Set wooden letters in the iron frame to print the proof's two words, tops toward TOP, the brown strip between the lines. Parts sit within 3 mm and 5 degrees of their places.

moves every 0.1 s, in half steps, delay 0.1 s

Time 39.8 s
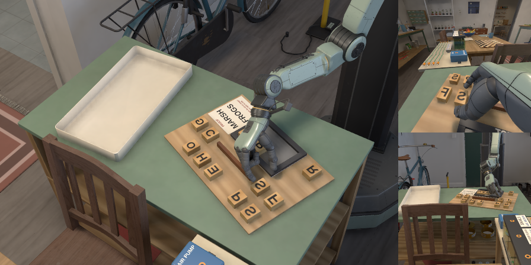C548 R526813489530581449415499447037t519518649i519594650m508553589r487549579e602772587

R498502496
R490516482
R484532469
R487538475
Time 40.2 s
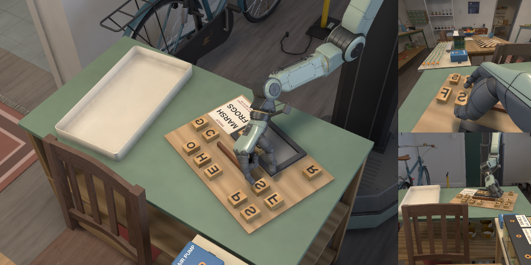C548 R524817485531581449415499447037t519518649i519594650m508553589r487549579e599771585

R495534490t500502500i500498500
R498520499t500506500i500494500
R500508500t500509500i500491500
Rt500510500i500494500
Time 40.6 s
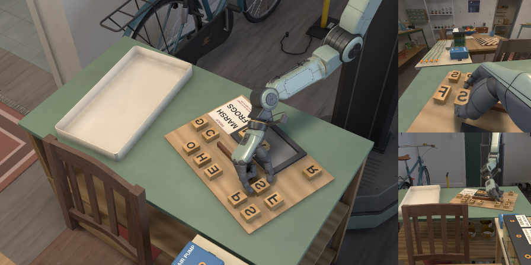C548 R523822484530581449415499447030t519523649i519589650m508553589r487549579e598770583

Rt500500499i500498500
Rt500503499i501494499m500500499r500500499
Rt500507498i501490498m500500496r500500496
R502502501t501510499i502489498
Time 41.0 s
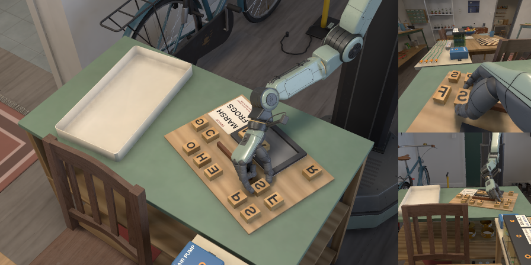C548 R523822484530581449415499447028t520523648i519588650m508553587r487549578e598770583

Rm500500496r500500496
Rt500511498i501489498m500500496r500500497
Rm500500496r500500497
R500488500m500500496r500501497
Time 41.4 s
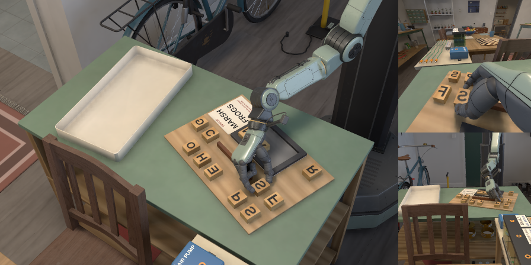C548 R524822484530581449415499447028t520523648i519587650m508553582r487549573e598770584

R500464500
R503448514t501510499m500500497r500501497
R512450541m500500497r500501497
R518464566
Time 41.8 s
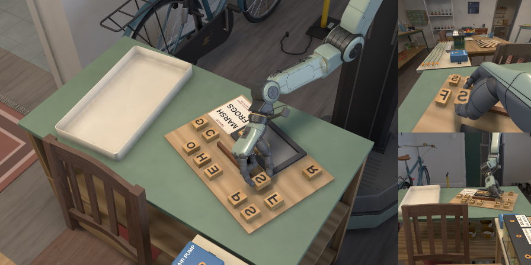C548 R525813488530581450415499447028t519523649i519587650m508553578r487550569e601772587

R521480579m500501498r500501498
R524494583
R524504583
R521510577500498500500
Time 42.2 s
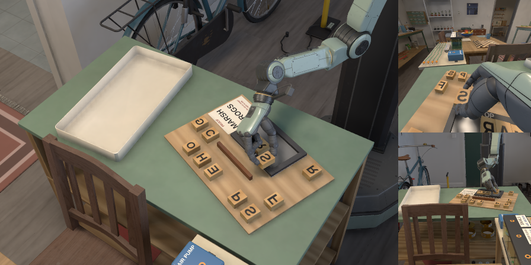C548 R530811506530581449415498448029t519523649i519587650m508554576r486551568e611777597

R517518563
R512516541
R506508518
hold
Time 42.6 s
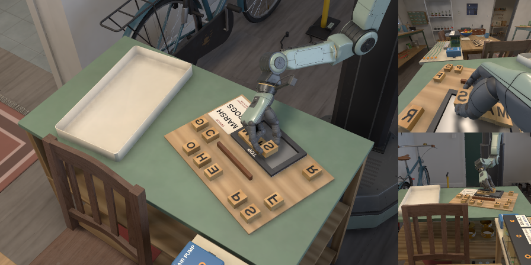C548 R532813516530581449415498447029t519523649i519587650m508554576r487551567e616778601

hold
hold
R499512497501500498500
R498524496
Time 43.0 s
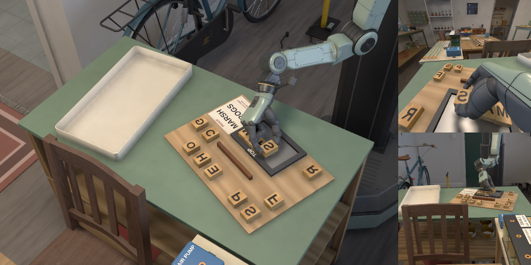C548 R532814515530581450415499447029t519523649i519587650m508554576r487551567e615778601

R497520501501500498500
R497510505
R497508505
R499510502
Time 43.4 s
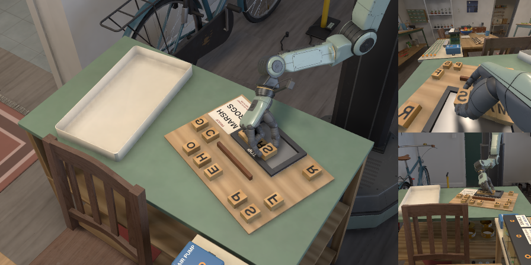C548 R532818516531581450415500447029t519523649i519587650m508554576r486551567e615778601

R500512500
R500512500
R500508500
Rt500508499i501492499
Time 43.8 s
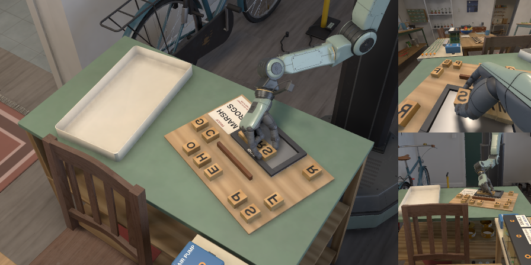C548 R532820516531581450415500447029t519523649i519587650m508554576r486551567e615778601

R502500501t500503500i500497500
Rt500499500i500501500
hold
Rt500499500i500501500
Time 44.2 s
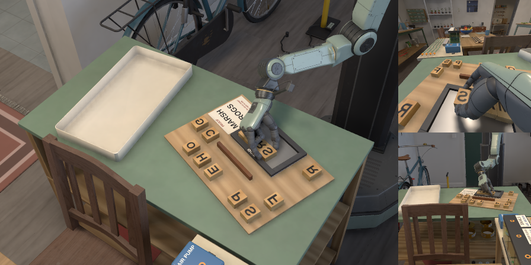C548 R532820516531581450415500447031t519521649i519589650m508554576r487551567e615778601

Ri500501500
Rt500497500i500503500
Rt500497500i500503500
Ri500503500m500499504r500499504
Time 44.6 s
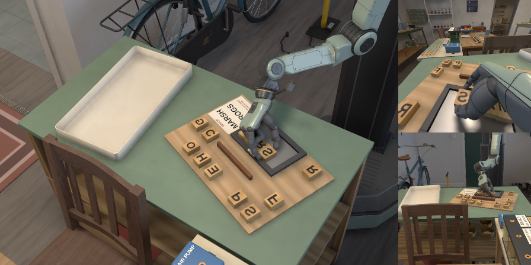C548 R532820516531581450415500447035t519519649i519591650m508554576r487551567e615778601

Rm500498508r500499506
Rm500498509r500499506
Rt500501500m500500507r500499506
Rm500501505r500499506
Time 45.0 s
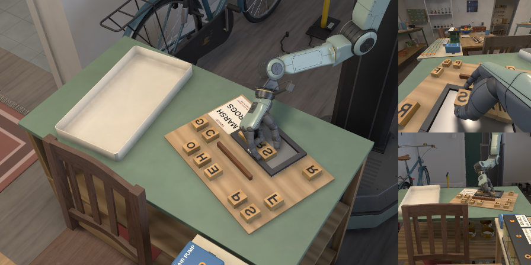C548 R532820516531581450415500447035t519518649i519593650m508552586r487550575e615778601

Rm500501504r500499505
hold
R500498500
R498486499
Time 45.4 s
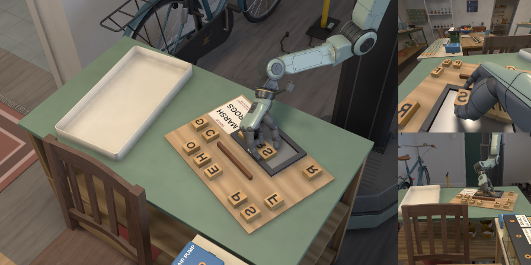C548 R532820516531581450415500447035t519519649i519593650m508553589r487549580e615778601

R491472499t500498500i500502500
R461466502502498501500
R427468504503498502500t500499500
R404480503505500503500
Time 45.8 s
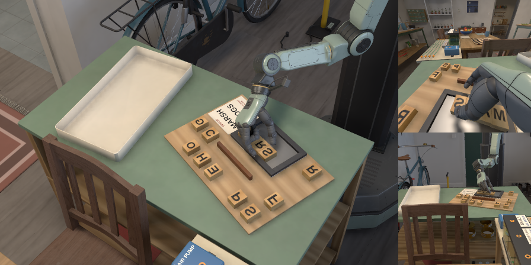C548 R523813516531582451416500446037t519518649i519595650m508553590r487549580e607776599

R402494502505500503500
R402498502504500505500
R402498505506500506500
R402498505506500506500
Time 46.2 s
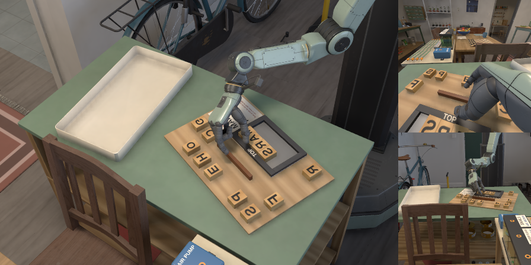C548 R501813517529584454416500446037t519518649i519595650m508553590r487549580e588768593

R405500504504500505500
R418502503504500505500
R435502502504502505500
R464500501
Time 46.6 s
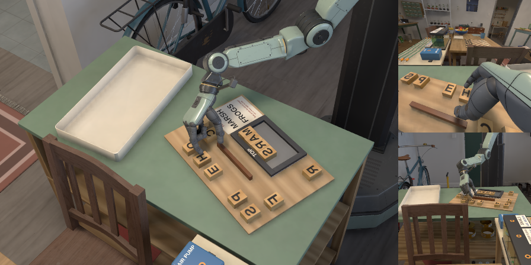C548 R483813518527586457416499445037t519518649i519595650m508553590r487549580e571756590

R490500501
hold
hold
R491516485501500503500
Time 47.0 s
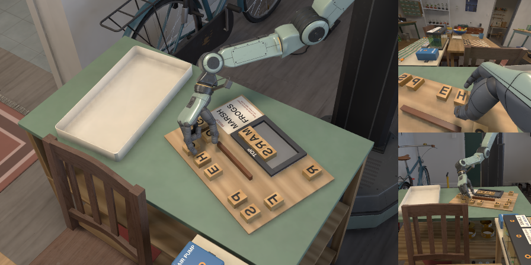C548 R481813518526586457416499446037t519518649i519595650m508553590r487549580e570755589

R483532471
R487538475502502501500
R495534490t500502500i500498500
R498522499t500506500i500495500
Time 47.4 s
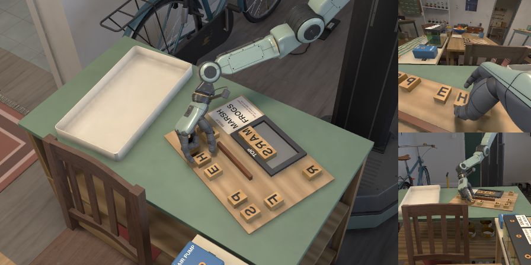C548 R479821513526587458416499446037t519518649i519594650m508553590r487549580e565749586

R497508501t500509500i500491500
Rt501510500i501490500
Rt501501500i501498500
Rt500504499i501495499m500500498r500500498
